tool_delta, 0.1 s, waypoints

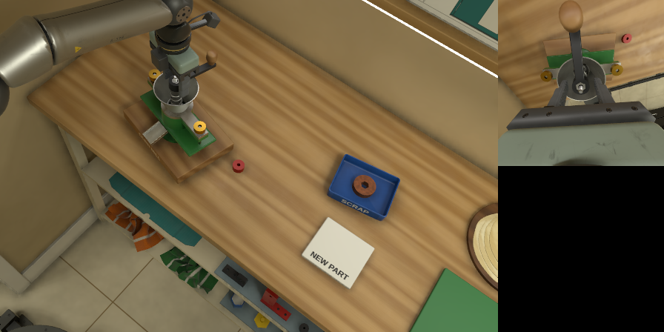R -78 844 673, 0 100 0, 62 0 -79, 50. Base. Camera 1052, 8 87 49, 100 -10 0

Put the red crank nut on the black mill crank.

R502504470500501500500 B500500500
